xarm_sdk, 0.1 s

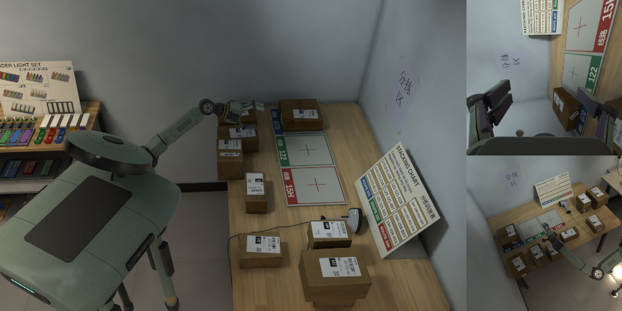R 908 -126 288, 49 -82 -32, -16 27 -95, 112. Base. Camera -439 -699 1438, 64 34 -69, 46 -89 -1
arm.set_servo_cartesian([907.7, -126.2, 287.6, -108.4, 0.1, -149.2])
arm.set_gripper_position(792)
base.move(0.0, 0.0, 0.0)

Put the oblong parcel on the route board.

arm.set_servo_cartesian([905.9, -72.2, 286.6, -106.2, 0.1, -149.2])
base.move(0.2, 0.1, 0.0)
